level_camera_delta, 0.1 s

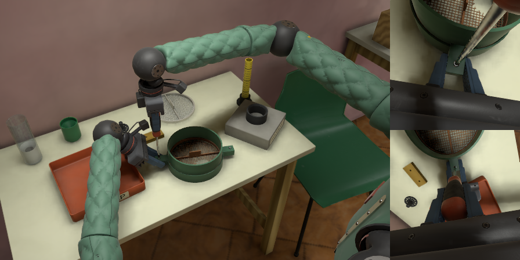R -126 742 825, -1 100 0, 23 0 -97, 28. L -124 912 825, 69 71 13, 19 0 -98, 26. Camera 940, 0 68 73, 100 1 0

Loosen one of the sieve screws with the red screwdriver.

R500494501501522500472 L500500500500500500474
